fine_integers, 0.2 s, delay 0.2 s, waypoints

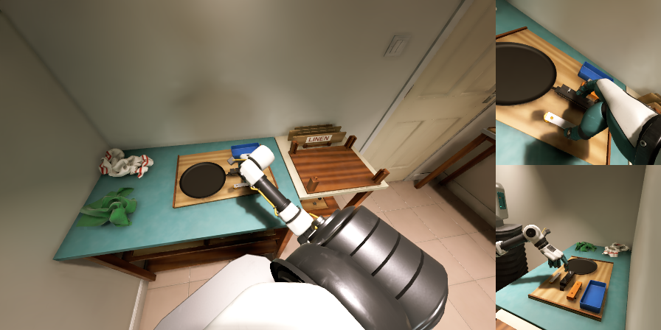R 463 -349 895, 7 14 -99, 91 -43 1, 78, tips 16 1 124, 24 93 126, 6 95 125, -10 41 66, -22 39 59. Base. Head -38 47. Camera 60 -54 1493, 53 -42 -74, -62 -79 1
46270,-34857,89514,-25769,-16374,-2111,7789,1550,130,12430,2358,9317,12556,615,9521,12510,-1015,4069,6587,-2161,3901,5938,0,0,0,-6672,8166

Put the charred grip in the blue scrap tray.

47600,-35693,89597,-25736,-16348,-2068,4284,1480,1953,12423,2358,7555,12557,612,7529,12502,-1020,4069,6597,-2104,3907,5892,-16,-30,0,-6649,8162
